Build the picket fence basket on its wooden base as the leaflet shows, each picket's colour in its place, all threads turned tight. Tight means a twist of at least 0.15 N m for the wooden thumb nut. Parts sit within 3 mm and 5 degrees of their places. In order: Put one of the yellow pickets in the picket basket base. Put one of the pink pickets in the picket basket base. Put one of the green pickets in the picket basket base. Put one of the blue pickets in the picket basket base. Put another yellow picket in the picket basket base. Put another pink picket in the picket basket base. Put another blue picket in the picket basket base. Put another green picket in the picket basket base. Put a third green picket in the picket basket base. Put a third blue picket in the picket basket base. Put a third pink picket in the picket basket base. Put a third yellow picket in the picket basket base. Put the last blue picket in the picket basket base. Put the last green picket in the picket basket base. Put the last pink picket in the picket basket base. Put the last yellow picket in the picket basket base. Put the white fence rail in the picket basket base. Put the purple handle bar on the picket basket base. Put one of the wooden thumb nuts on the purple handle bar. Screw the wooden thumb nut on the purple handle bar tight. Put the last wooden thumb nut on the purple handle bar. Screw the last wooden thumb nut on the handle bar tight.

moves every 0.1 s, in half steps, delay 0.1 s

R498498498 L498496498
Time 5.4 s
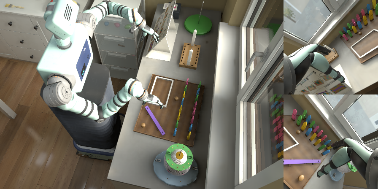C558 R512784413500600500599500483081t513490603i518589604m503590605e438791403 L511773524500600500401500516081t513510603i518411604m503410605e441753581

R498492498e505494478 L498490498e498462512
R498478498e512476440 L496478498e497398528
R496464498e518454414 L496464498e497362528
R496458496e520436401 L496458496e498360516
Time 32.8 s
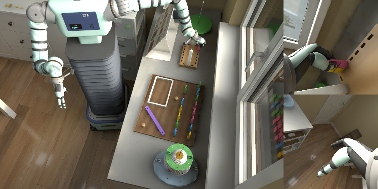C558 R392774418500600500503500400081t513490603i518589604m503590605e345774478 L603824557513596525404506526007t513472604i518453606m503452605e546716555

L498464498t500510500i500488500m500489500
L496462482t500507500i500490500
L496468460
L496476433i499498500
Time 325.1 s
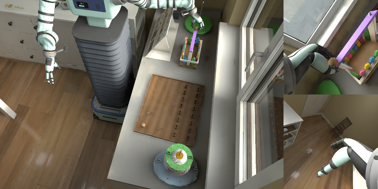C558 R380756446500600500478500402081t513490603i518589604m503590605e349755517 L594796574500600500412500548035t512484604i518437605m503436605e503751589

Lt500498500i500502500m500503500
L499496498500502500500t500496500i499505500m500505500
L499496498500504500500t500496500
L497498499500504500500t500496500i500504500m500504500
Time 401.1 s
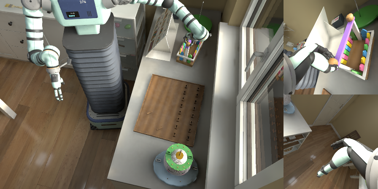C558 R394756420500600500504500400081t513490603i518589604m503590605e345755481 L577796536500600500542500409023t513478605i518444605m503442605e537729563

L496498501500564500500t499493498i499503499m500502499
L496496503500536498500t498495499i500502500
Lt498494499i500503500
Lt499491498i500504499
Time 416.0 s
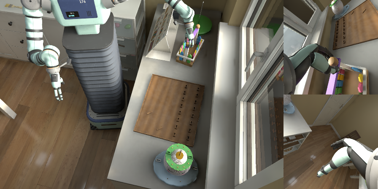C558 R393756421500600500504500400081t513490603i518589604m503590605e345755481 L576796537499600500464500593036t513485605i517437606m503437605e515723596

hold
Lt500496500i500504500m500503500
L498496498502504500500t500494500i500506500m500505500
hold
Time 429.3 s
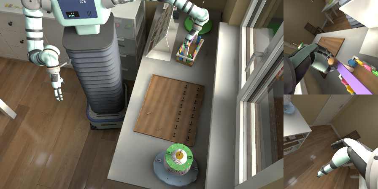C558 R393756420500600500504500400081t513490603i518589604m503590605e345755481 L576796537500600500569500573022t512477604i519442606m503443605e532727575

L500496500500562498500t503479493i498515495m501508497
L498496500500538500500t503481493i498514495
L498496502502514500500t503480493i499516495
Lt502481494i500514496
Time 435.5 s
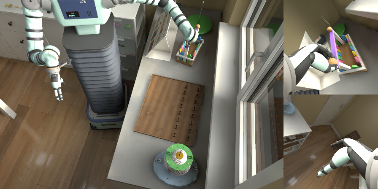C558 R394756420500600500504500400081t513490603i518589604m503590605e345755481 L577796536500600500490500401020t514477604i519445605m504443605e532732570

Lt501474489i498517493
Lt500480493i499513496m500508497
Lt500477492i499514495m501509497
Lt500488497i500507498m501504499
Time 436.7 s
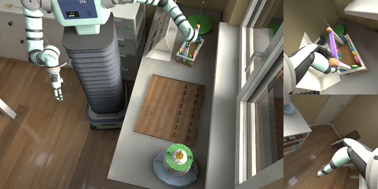C558 R394756420500600500504500400081t513490603i518589604m503590605e345755481 L577796536500600500488500401030t513482605i518440606m503439606e532732570

Lt500501500
hold
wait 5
L496496501500496500500
L496496501500488500500
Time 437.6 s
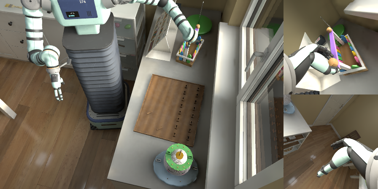C558 R394756420500600500504500400081t513490603i518589604m503590605e345755481 L576796536500600500489500401037t513485605i518436606m503437606e532732570

L496498503500468498500
L498498502500444498500
L498496500500422500500
L498496500500406502500
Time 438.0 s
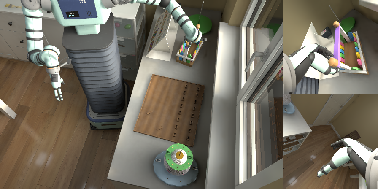C558 R393756420500600500504500400081t513490603i518589604m503590605e345755481 L576796537500600500521500402037t513485605i518436606m503437606e534730567

L498496500500400500500
L498494502500400500500
L496494503498400500500
L496496503500400500500
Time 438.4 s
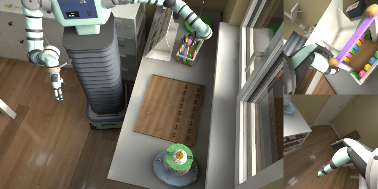C558 R394756420500600500504500400081t513490603i518589604m503590605e345755481 L576796536500600500584500445037t513485605i518436606m503437606e540725560

L496496503500400500500
L496496503500400500500
L496496501500400498500
L496498501498400498500
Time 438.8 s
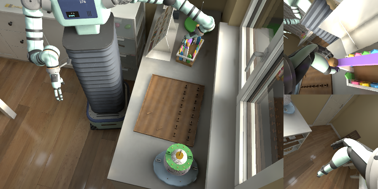C558 R394756420500600500504500400081t513490603i518589604m503590605e345755481 L576796537500600501598500520037t513485605i518436606m503437606e540724563

L496498503498400498500e463510569
L496496503498404500500
L496496501498416498500
L496496501500434498500
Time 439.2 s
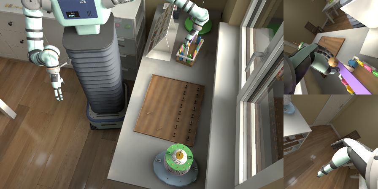C558 R394756420500600500504500400081t513490603i518589604m503590605e345755481 L576796537499600501564500577037t513485605i518436606m503437606e532724577

L496496501500464498500
L498498498498488498500
hold
hold
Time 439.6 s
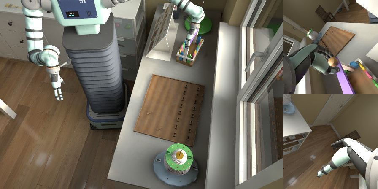C558 R393756421500600500504500400081t513490603i518589604m503590605e345755481 L576796537500600500536500593037t513485605i518436606m503437606e526724584

L498498500500502500500t500496500i500504500m500504500
L496498503500504500500t500494500i500506500m500506500
Li500506500m500506500
Lt500495500m500506500
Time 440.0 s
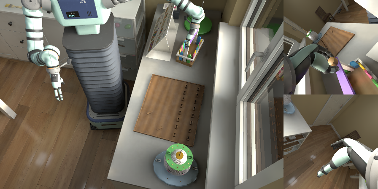C558 R394756420500600500504500400081t513490603i518589604m503590605e345755481 L576796537500600500537500593031t513483605i518439606m503440606e526725584

L498496500500502500500t500495500i500501500m501501500
Lt500495500m501500499
L498498500500504500500t500495498i500506498m501505498
L498498500500508500500t501485495i499514496m500510497
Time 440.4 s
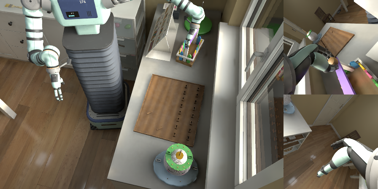C558 R394756420500600500504500400081t513490603i518589604m503590605e345755481 L576796537500600500539500592025t513478605i518440606m504441606e527725584

L498496500500530498500t501480493i499517495m500511497
L498496502502556498500t501479493
L498496502502566500500t501477491i500517494m501510496
L500496502500564502500t502474490i499519494m501511496
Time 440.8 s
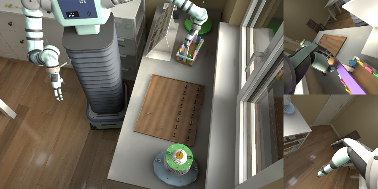C558 R393756420500600500504500400081t513490603i518589604m503590605e345755481 L576797537500600500564500577022t513477604i518443605m503443606e530725579

L500496500500540500500t502476491i499518494
Lt502475490i499519494
Lt502473489i499520493m501512495
Lt501476491i499517494m501511496
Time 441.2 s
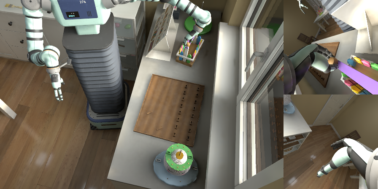C558 R394756420500600500504500400081t513490603i518589604m503590605e345755481 L576797537500600500581500559021t514477604i519443605m503444606e534725572

L498496502500504500500t500481494i498513496m500509497
L498496502502530500500t501478492i499515495m500510496
L498496500502554500500t501476491i499517494m501511496
L500496500500564500500t501477491m501510496
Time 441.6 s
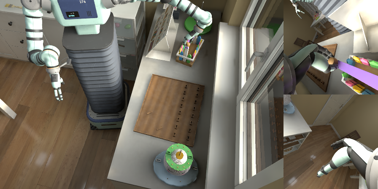C558 R393756420500600500504500400081t513490603i518589604m503590605e345755481 L576797537500600500589500546021t514477604i518443605m502444606e536725570

L500496500500564500500t501481494i498513496m501509497
L498496500500540500500t501478492i498515495m501510496
Lt501476491i498517495m501511496
L498496502t501473488i499519493
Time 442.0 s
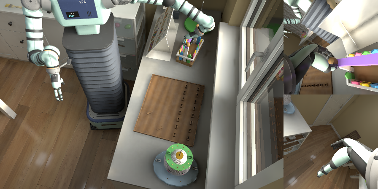C558 R394756420500600500504500400081t513490603i518589604m503590605e345755481 L576797537500600500599500511021t515477604i518443605m502444606e539725563

Lt500473489
L498496502502506500500
L498496500502530500500m502512495
L498496500500554498500
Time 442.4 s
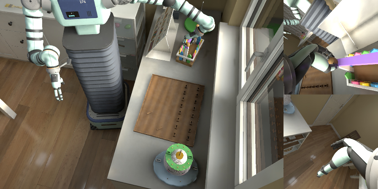C558 R394756420500600500504500400081t513490603i518589604m503590605e345755481 L576797537500600500600500510020t515476604i519443605m502444606e539725562

L498496500500566498500
L498496502500564500500
L500496502500540500500
hold
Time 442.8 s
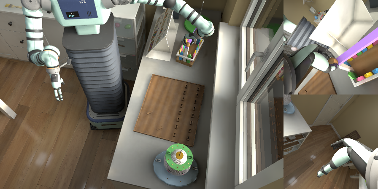C558 R394756420500600500504500400081t513490603i518589604m503590605e345755481 L576797537500600500593500462020t516477604i518444605m503444605e540726560

L498496500t497473489m501511496
hold
Lt497480493i499514496m501508497
Lt499493498i500505499m500503499
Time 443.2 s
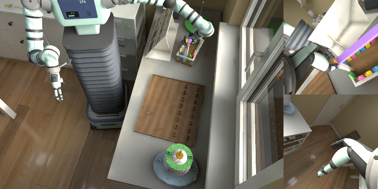C558 R394756420500600500504500400081t513490603i518589604m503590605e345755481 L576797537500600500592500460021t517477604i518444605m503444605e540726559

Lt500501500i500499500m500499500
Lt500501500i500499500m500499500
L498496502t500502500i500499500m500498500
Lt500502500i500498500m500498500
Lt499506500i500495500m500495500
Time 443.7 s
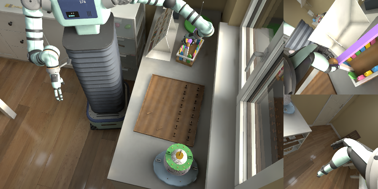C558 R394756420500600500504500400081t513490603i518589604m503590605e345755481 L576796537500600500592500460025t517479604i519442605m503441606e540726559

Lt497506500i499494500m501494500
Li499497500m501496500
Lt497502500
hold
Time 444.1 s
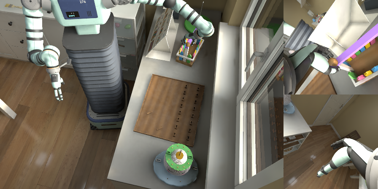C558 R394756420500600500504500400081t513490603i518589604m503590605e345755481 L576796537500600500592500460036t514485604i518437606m504436606e540726560

hold
Lt499500500
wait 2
L498496500t500495500i500506500m500506499
L500494500500502500500
Lt500495500i500506500m500506500
L498496500500502500500t500496500i500501500m500502500
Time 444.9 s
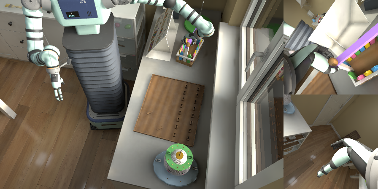C558 R394756420500600500504500400081t513490603i518589604m503590605e345755481 L577796537500600500591500459029t513481604i518441606m504440605e540725559

L498496500500502500500t499496500m500499500
L498498500500502500500t499496500m500499499
L498498500500504500500t499500500i500502500m500501500
L498496500500508500500t501490498i500510498m500505499
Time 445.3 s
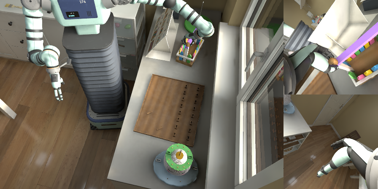C558 R394756420500600500504500400081t513490603i518589604m503590605e345755481 L577796537500600500591500458026t513478605i518441606m504440605e540725559

L498496500500530500500t502480493i499517495m500509498
L498496500500556500500t503472488i499521492m500511496
L498496498500566500500
L498496498500562500500t500473489i499520493m501511497
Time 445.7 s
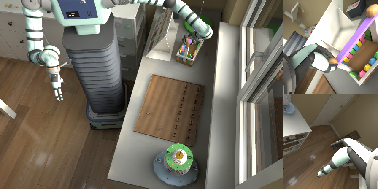C558 R394756420500600500504500400081t513490603i518589604m503590605e345755481 L577796537500600500574500433020t516476604i518444605m503443605e540726560

L498494500500538500500m501510497
Lt496475489
L496496499t499479491i500513495m500512496
L498498498500500498500t500489495i500509496m500507497
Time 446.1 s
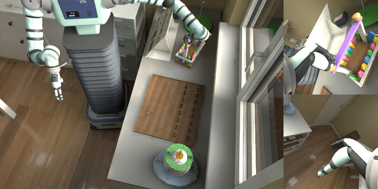C558 R394756420500600500504500400081t513490603i518589604m503590605e345755481 L577796537500600500556500417000t516462600i516455602m504448604e539726561

Lt500487494i500511495m500507497
L497496496
L497494496t500486493i500514494m501508498
L497486496
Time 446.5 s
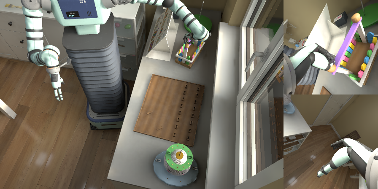C558 R394756421500600500504500400081t513490603i518589604m503590605e345755481 L577796537500600500556500417000t515460600i516454603m503450603e539727562

L497478496t501485493
L498472498i503515494m500508497
L498468498t501485492
L498472498i503516493
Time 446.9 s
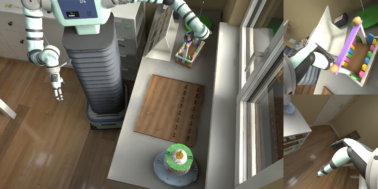C558 R394756420500600500504500400081t513490603i518589604m503590605e345755481 L577792537501600500556500417000t515459600i514453604m504454603e540723563

L498482500t498510504i504497501m500496502
Lt498505504i504502501m500500502
Li503502501m500501502
Lt499502502i501500501m500499501
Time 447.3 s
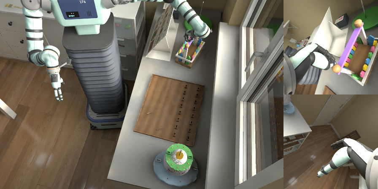C558 R394756420500600500504500400081t513490603i518589604m503590605e345755481 L577789536500600500556500417000t513465604i517453605m504454605e540720564

L495496497t500511500i500491500m500490500
L490494490t500517500i500486500m500487500
L487492488t500519500i500483500m500484500
L490492490t500514500m500487501
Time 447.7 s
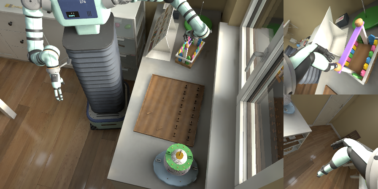C558 R394756420500600500504500400081t513490603i518589604m503590605e345755481 L576789535501600500556500417019t513476605i518444606m504445605e541720564

L493494493m500492500
L495496497
hold
hold
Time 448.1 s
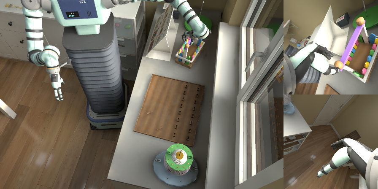C558 R394756420500600500504500400081t513490603i518589604m503590605e345755481 L575788534500600500556500417039t513487605i518435606m504435605e541719563

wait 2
L498502500
L498508500
L498512500
L498514500498500500500
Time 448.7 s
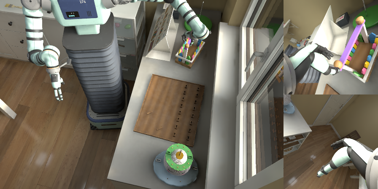C558 R394756420500600500504500400081t513490603i518589604m503590605e345755481 L575790534500600500556500417040t513487605i518435606m504435605e541720563

L498514500
L498514500500500500500
L498514500
L498512502
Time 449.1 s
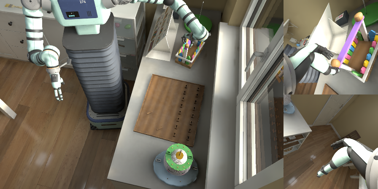C558 R394756420500600500504500400081t513490603i518589604m503590605e345755481 L575794533500600500556500417040t513487605i518435606m504435605e540724562

L496506501
hold
hold
hold
